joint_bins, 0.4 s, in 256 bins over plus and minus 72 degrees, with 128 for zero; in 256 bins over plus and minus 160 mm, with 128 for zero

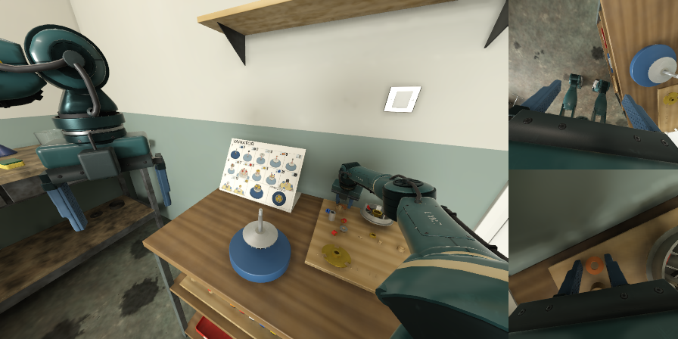R joints 78 62 -96 29 -90 61 41, 467 -739 32, 13 -31 -94, -94 -33 -2, 40. L joints 123 17 -93 87 -59 98 -108, 416 24 333, 0 0 -100, 0 -100 0, 110. Torso joints 311. Base. Head -30 25. Camera 109 -46 512, 79 -45 -42, -50 -87 0

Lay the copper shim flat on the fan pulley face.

126 126 129 124 129 127 126 93 128 128 128 128 128 128 128 255 128 128 128 128 128 128
